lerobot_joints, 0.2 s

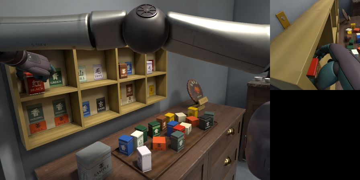R joints -35 77 45 17 76 -91 -25, 755 332 1177, 79 -2 -62, -2 -100 0, 57, tips 15 10 125, 23 83 125, 6 83 125, -10 40 66, -22 39 59. Torso joints 797. Base. Camera 99 472 1241, 70 -68 -22, -70 -71 -4
{"j1.pos": -34.6, "j2.pos": 77.2, "j3.pos": 44.8, "j4.pos": 16.5, "j5.pos": 76.0, "j6.pos": -91.5, "j7.pos": -25.4, "grip.pos": 60, "thumb_x.pos": 14.7, "thumb_y.pos": 10.4, "thumb_z.pos": 124.5, "index_x.pos": 23.5, "index_y.pos": 83.0, "index_z.pos": 125.3, "middle_x.pos": 6.2, "middle_y.pos": 82.6, "middle_z.pos": 125.4, "ring_x.pos": -10.2, "ring_y.pos": 40.0, "ring_z.pos": 66.1, "little_x.pos": -21.6, "little_y.pos": 39.0, "little_z.pos": 59.2, "t1.pos": 797.1, "forward.pos": 0.0, "left.pos": 0.0, "turn_left.pos": 0.0}

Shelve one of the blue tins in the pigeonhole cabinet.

{"j1.pos": -31.4, "j2.pos": 72.6, "j3.pos": 45.6, "j4.pos": 28.5, "j5.pos": 76.8, "j6.pos": -93.9, "j7.pos": -19.3, "grip.pos": 60, "thumb_x.pos": 14.8, "thumb_y.pos": 9.9, "thumb_z.pos": 124.5, "index_x.pos": 23.5, "index_y.pos": 83.2, "index_z.pos": 125.3, "middle_x.pos": 6.2, "middle_y.pos": 82.8, "middle_z.pos": 125.5, "ring_x.pos": -10.3, "ring_y.pos": 39.9, "ring_z.pos": 66.0, "little_x.pos": -21.5, "little_y.pos": 38.8, "little_z.pos": 59.5, "t1.pos": 797.1, "forward.pos": 0.0, "left.pos": -0.1, "turn_left.pos": 0.0}
